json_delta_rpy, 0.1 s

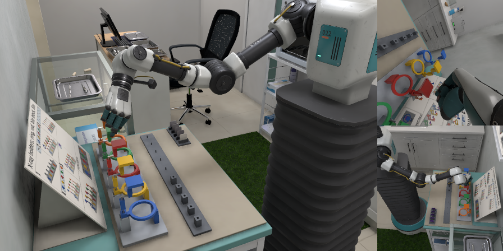R 674 -267 210, 49 -9 -87, 18 98 0, 0, tips 21 44 81, 17 47 124, 6 44 74, -10 41 66, -22 39 60. Base. Camera 916 563 686, -46 -75 -48, -85 53 -1

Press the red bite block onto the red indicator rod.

{"arm": {"position": {"x": -0.3, "y": 0.4, "z": -7.5}}}
